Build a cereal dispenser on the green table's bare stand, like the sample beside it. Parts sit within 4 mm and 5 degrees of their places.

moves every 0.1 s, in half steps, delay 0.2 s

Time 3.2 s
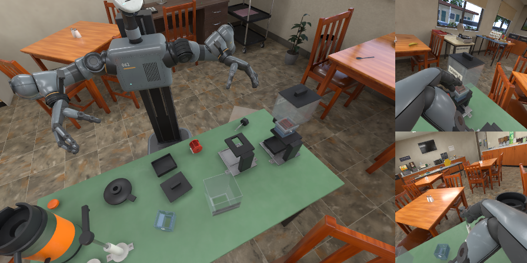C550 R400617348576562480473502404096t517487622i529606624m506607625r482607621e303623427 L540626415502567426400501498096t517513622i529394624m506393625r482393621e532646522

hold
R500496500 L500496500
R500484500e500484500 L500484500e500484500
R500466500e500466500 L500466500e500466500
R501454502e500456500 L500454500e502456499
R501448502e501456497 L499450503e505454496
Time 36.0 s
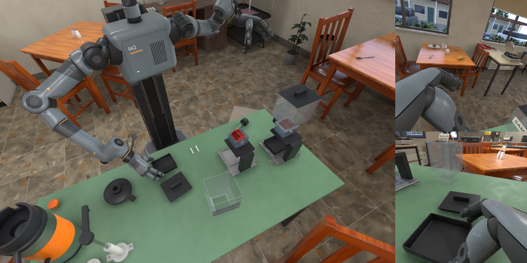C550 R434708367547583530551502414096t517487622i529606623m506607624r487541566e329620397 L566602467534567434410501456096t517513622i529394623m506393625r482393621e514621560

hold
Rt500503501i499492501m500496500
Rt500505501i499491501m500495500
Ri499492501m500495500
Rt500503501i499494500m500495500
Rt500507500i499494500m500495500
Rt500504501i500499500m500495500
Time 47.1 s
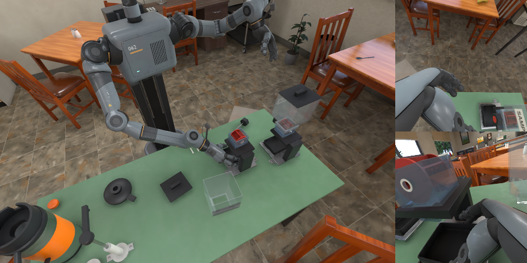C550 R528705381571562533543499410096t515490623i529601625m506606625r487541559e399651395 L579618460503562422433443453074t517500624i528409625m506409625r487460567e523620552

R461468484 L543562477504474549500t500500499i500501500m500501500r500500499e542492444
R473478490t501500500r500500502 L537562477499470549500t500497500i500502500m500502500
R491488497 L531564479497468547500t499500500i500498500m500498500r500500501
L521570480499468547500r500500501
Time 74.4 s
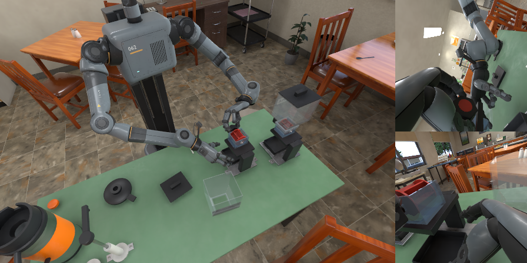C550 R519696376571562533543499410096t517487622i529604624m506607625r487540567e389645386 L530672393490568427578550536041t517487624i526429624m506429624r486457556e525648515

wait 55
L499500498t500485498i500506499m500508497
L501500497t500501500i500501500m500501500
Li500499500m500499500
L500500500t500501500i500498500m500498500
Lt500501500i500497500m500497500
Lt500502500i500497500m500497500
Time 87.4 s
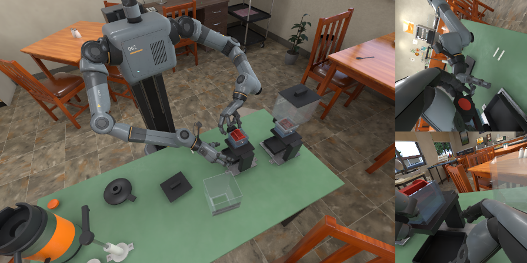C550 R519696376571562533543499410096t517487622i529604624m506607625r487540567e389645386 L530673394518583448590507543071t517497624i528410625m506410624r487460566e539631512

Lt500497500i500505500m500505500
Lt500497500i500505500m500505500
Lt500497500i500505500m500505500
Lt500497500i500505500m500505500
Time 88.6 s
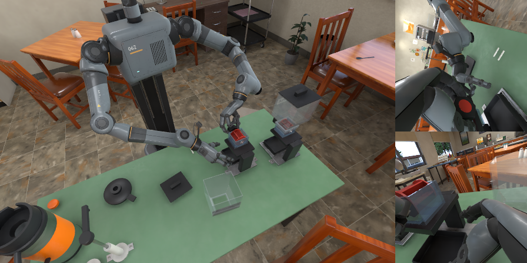C550 R519696376571562533543499410096t517487622i529604624m506607625r487540567e389645386 L530673394518583448590507543043t517486624i526427625m506426625r487460566e539631512

Lt500488498i500506498m500506498r500500499
Lt501478495i499511497m500511497r500500497
Lt502473493i499514496m500512496
Lt502475494m500511497r500500497
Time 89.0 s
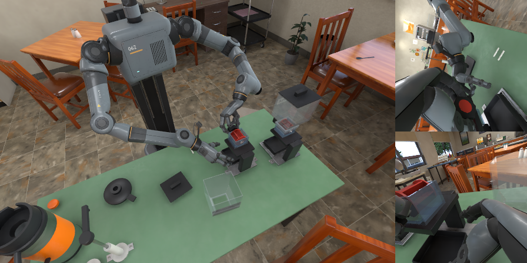C550 R519696376571562533543499410096t517487622i529604624m506607625r487540567e389645386 L530673394518583448590507543042t517485624i526428625m506425625r487460566e539631512

Lt503474494i499516496m500513497r500500497
hold
Lr500500497
hold
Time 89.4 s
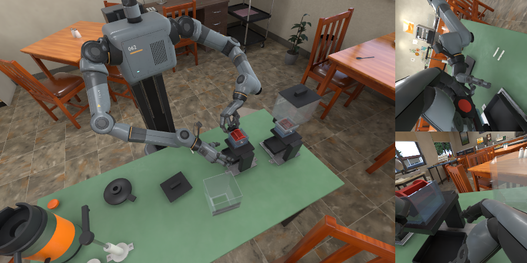C550 R519696376571562533543499410096t517487622i529604624m506607625r487540567e389645386 L530673394518583448590507543038t517482623i526429625m506427624r487460562e539631512

Lm500512496r500500497
hold
hold
Lr500499499
hold
hold
Lr500499499
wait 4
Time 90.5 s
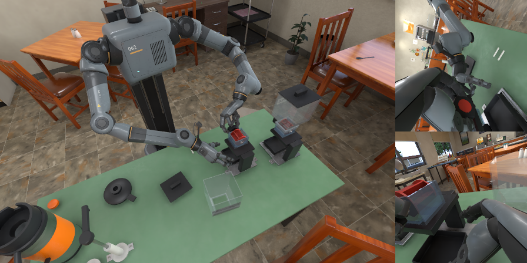C550 R519696376571562533543499410096t517487622i529604624m506607625r487540567e389645386 L530673394518583448590507543038t517482624i526429625m506428624r487458557e539631512

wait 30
Lt504473493r500499500
hold
hold
hold
hold
hold
hold
hold
hold
hold
hold
hold
hold
hold
hold
hold
hold
hold
hold
hold
hold
hold
hold
hold
hold
hold
L496500499506496487500t502474494e507490496
L491500499511494475500
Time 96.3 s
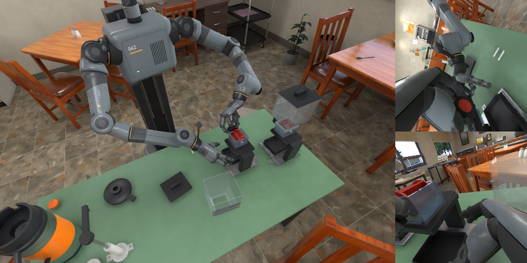C550 R519696376571562533543499410096t517487622i529604624m506607625r487540567e389645386 L530673394518583448590507543037t518482623i526429625m506428624r486457557e539631512

L491502499513496470500
L494502500514498472500
L496502499511500477500
L498502501509500482500
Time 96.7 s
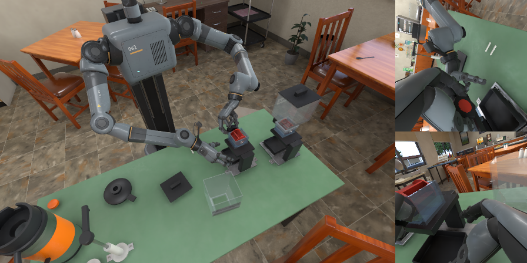C550 R519696376571562533543499410096t517487622i529604624m506607625r487540567e389645386 L529673394534582455588488546037t517483624i526429625m506428624r486457557e542627510

L498500501505500490500
L500500500500500500500
L500500500496500512500
L503498501491500522500
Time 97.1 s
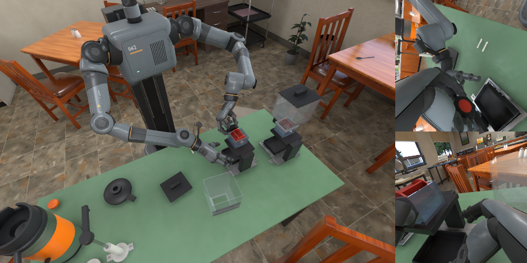C550 R519696376571562533543499410096t517487622i529604624m506607625r487540567e389645386 L529673394543580459586476545037t517483624i526429625m506428624r486457557e544623507

L504498501488500527500
L504498501488500527500
L503500501491500518500
hold
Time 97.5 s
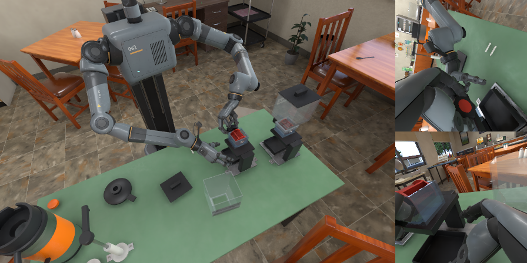C550 R519696376571562533543499410096t517487622i529604624m506607625r487540567e388645386 L529673394530583454589494546037t517483624i526429625m506428624r486457557e542626510

hold
hold
hold
hold
hold
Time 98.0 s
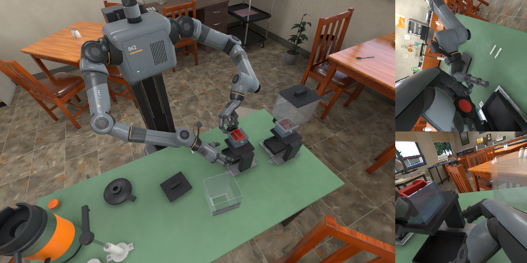C550 R519696376571562533543499410096t517487622i529604624m506607625r487540567e389645386 L530673394526583451589500546037t517483624i526429625m506428624r486457557e540628512

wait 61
Lt502481497i499510498m500508498
L501500497t501494499i500503499m500503499
Lt500501500i500499500m500499500
L500500500t500501500i500498500
Lt500501500i500498500m500498500
Lt500502500i500498500m500497500
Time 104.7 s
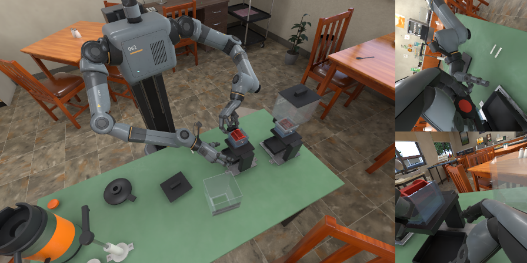C550 R519696376571562533543499410096t517487622i529604624m506607625r487540567e389645386 L530673393526583451589500546040t517484624i526428625m506427624r486457557e540629511

Lt500505500i501493500m500493500r500501502
Lt500509500i501488500m500489500r500501505
Lt500511500i501485500m500486500r500501505
Lr500501505
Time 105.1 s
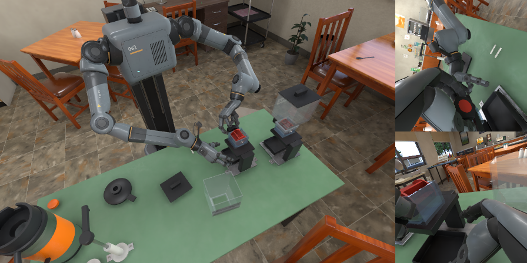C550 R519696376571562533543499410096t517487622i529604624m506607625r487540567e389645386 L530673394526583451589500546049t517488624i526423625m506422624r487458558e540628512

Lt500504500r500501505
Lr500501504
Lr500501503
hold
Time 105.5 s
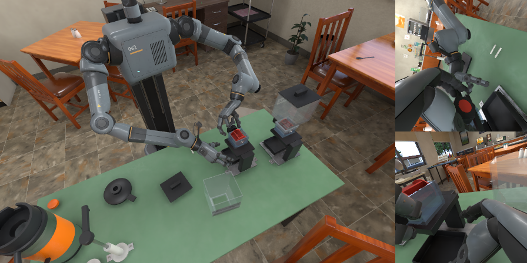C550 R519696376571562533543499410096t517487622i529604624m506607625r487540567e389645386 L530673394526583451589500546070t517497624i527410625m506410624r487459564e540628512

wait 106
Ri500502499
Rt500497499i501506498m500502499r500500501
Rt500489495i502515493m500508496r500502515
Rt500481490i502520489m500515491r499526541
Rt500480487i502521484m500516488r495562545
Rt500486489i502515487m500516487r493587521
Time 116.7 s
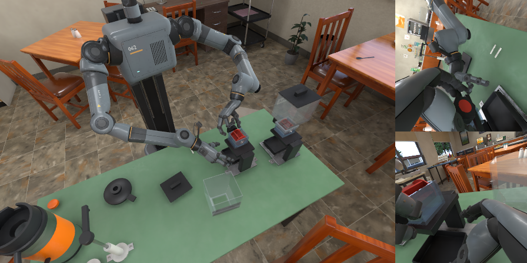C550 R519696376571562533543499410096t517484621i529608623m506609623r487540570e389645386 L530673394526583451589500546071t517497624i527410625m506410624r487460566e540628512

Rm500511491
Rt500497496
Rr499511494
R500496500t500502501i500496503m500497502r500499502 L499498503
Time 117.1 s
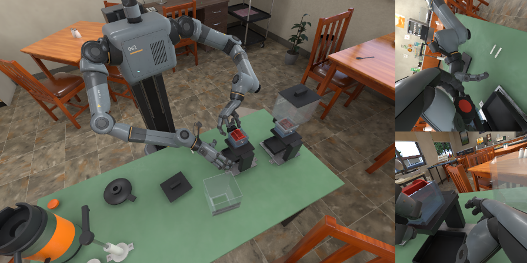C550 R519696376571562533543499410096t517465608i532628608m506628609r481620610e389645386 L530673394526583451589500546071t517497624i527410625m506410624r487460566e540628512

R499476496t500505504i499494505m500495505r500496504 L496486506
R498450494 L494470513
R497424491499500503500t500504505i499495504m500495504r501495504e495440453 L489448523
R496404487497502505500t500503504i500499500m500499500e495418442 L479436539
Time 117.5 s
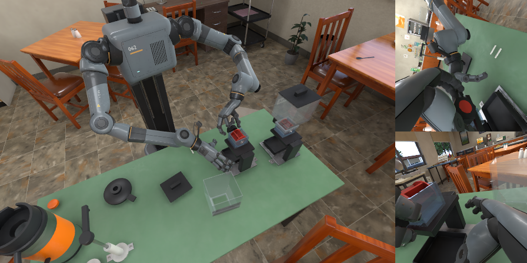C550 R519695376571562533543499410096t517466608i531626609m506628610r480627607e388644385 L529672394526583451589500546071t517497624i527410625m506410624r487460566e541628512

R496390480498502507500t500504502i500497502m500497501e495406442 L465448560
R493388473497502509500t500500499m500498502e497398448 L454472577
R490398453494502515500t500501501i500501499m500501500e502388455 L456488570
R486418433492504520500t500505503i500499500m500499500e505386465 L467498551
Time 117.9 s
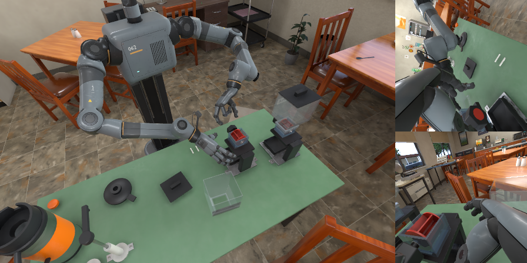C550 R518675373570564532542500409096t517470613i531622612m506624613r480622611e387628374 L525660402526583451589499546071t517497624i528410625m506410624r487460566e542620520

R482450409492508526500t500510507i500496502m500497501 L483502525
R479480393491510530500t499512506i500494503
R479494387489508531500t499509505m500497501
R477496387489508531500t500492496i500503499m500501500 L500500500
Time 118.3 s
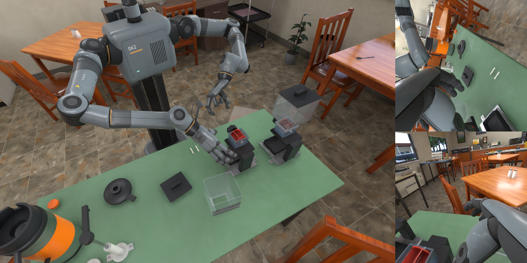C550 R515658358561575526538501408096t517475616i531621613m506623614r480622611e388605367 L517659414526583451589499546071t517497624i528410625m506410624r487460566e540613531

R478496396489510531500t500492496e536448501
R481496407489508529500i500501501m500499502r500497502e539460504
R485498425491506522500t500495497i500501500m500501500r500500501e535476505 Le500500500
R490500444495506516500
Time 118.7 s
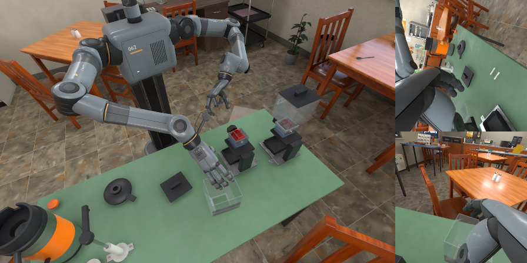C550 R509658334544588516532502405096t516476617i531620614m506621615r480622611e393592366 L517659413526583451589500546071t517497624i528410625m506410624r487460566e540613531

R494500470497504509500r500501499
R497498491
hold
hold
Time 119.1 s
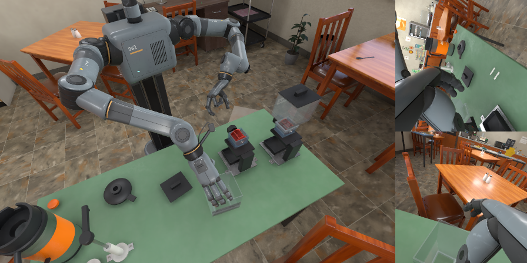C550 R507658321532594511528502404096t516472615i531621614m506622615r480622612e400589367 L518659413526583451589500546071t517497624i528410625m506410624r487460566e540613531

hold
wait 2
R500500500
hold
hold
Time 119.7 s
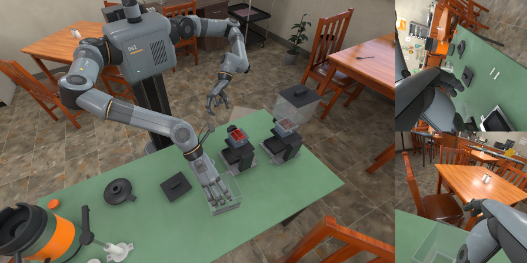C550 R506658321532594511528501404096t516471614i531621614m506622615r480622611e399589367 L517659413526583451589500546071t517497624i528410625m506410624r487460566e540613531

R507526502
R511550503
R513562502501500502500
R513560502
R512550504
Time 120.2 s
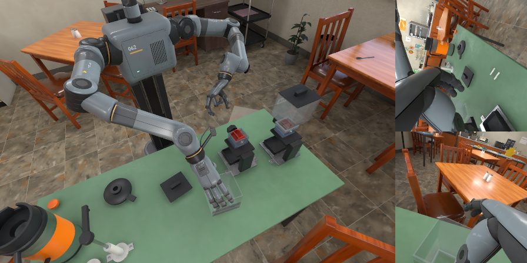C550 R508665322532594511529501404096t516471614i531621614m506622615r480622611e402592367 L517659414526583451589500546071t517497624i528410625m506410624r487460566e540613531

R508532504e516516505
R503516501
hold
L500500500
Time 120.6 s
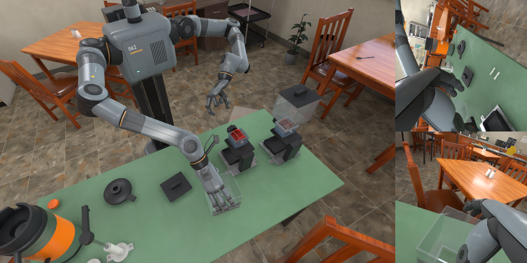C550 R510674322531594511529502404096t516471614i531621614m506622615r480622611e406599369 L518659413526583451589500546071t517497624i528410625m506410624r487460566e540613531

hold
hold
hold
R500498500
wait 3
Rt501506503i499495504m500495504r500496503
hold
Rt500505502i499494504m500495504r500496503
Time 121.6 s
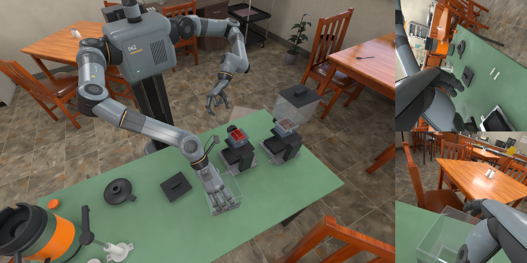C550 R510674322532594511528502404096t516471614i531621614m506622615r480622611e406599369 L518659413526583451589500546071t517497624i528410625m506410624r487460566e540613531

Ri499493504m500494503r500496503
Rt500500499i499493504m500494504r500496503
Rt500500499m500494503r500495503
Rt500502501i500499500m500495503r501495503
